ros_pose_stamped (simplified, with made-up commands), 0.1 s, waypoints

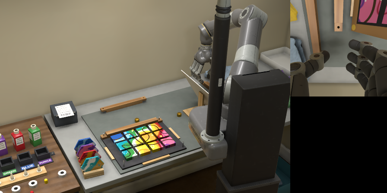R 693 -124 137, 0 0 -100, -15 99 0, 39, tips 0 -32 176, 30 30 178, 0 30 178, -30 30 178. Base. Camera -1338 772 1363, 82 -23 -52, -27 -96 -1
pose: {position: {x: 0.6925, y: -0.1245, z: 0.1374}, orientation: {x: 0.076, y: -0.997, z: -0.001, w: 0.002}}
gripper: {position: 0.0391}
thumb: {thumb_x: 0.0000, thumb_y: -0.0324, thumb_z: 0.1760}
index: {index_x: 0.0303, index_y: 0.0300, index_z: 0.1784}
middle: {middle_x: 0.0000, middle_y: 0.0300, middle_z: 0.1782}
ring: {ring_x: -0.0303, ring_y: 0.0298, ring_z: 0.1781}
base: {forward: 0.0000, left: 0.0000, turn_left: 0.000}

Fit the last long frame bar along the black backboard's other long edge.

pose: {position: {x: 0.6676, y: -0.2032, z: 0.1074}, orientation: {x: 0.078, y: -0.997, z: 0.000, w: 0.003}}
gripper: {position: 0.0388}
thumb: {thumb_x: 0.0000, thumb_y: -0.0325, thumb_z: 0.1760}
index: {index_x: 0.0303, index_y: 0.0301, index_z: 0.1784}
middle: {middle_x: 0.0000, middle_y: 0.0297, middle_z: 0.1781}
ring: {ring_x: -0.0303, ring_y: 0.0293, ring_z: 0.1780}
base: {forward: 0.0006, left: 0.0000, turn_left: 0.000}
